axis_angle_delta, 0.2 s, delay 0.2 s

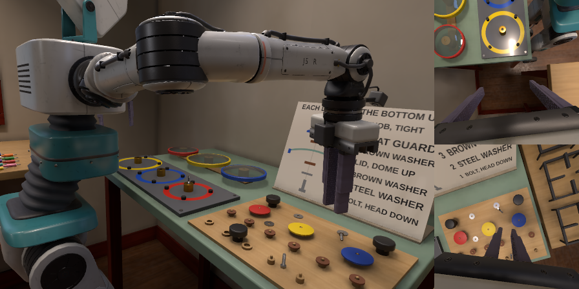R 327 -644 105, 12 0 -99, -49 -87 -6, 24. L 329 377 135, 0 -17 -99, -100 0 0, 128. Base. Camera -190 -850 308, 67 71 -19, 73 -68 4

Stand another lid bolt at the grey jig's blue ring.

right position: 1.4 -0.2 0.1; rotation: -0.05 -0.50 0.87 16.3
base: 0.0 0.0 0.0
